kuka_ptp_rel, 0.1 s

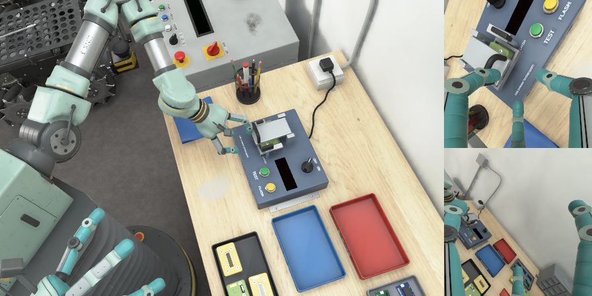R joints 85 24 -43 129 -130 66 -80, 398 89 1419, 29 95 -9, 95 -27 16, 142, tips 0 -82 147, 71 41 147, -71 41 147. L joints 21 112 -54 139 -158 54 -26, 333 505 1021, 51 23 -83, 23 -97 -12, 56, tips 0 36 147, 31 -18 146, -32 -18 147. Torso joints 449. Camera 632 74 1962, -30 36 -88, 87 47 -11

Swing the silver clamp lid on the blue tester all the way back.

R: PTP_REL {A1 0.09, A2 0.01, A3 0.05, A4 -0.03, A5 0.07, A6 0.03, A7 0.01}
L: PTP_REL {A1 3.48, A2 -0.92, A3 -2.63, A4 -0.61, A5 0.38, A6 0.53, A7 -1.29}
L: GRIP(57.5)
L: SET_thumb({thumb_x 0.0, thumb_y 1.0, thumb_z -0.1})
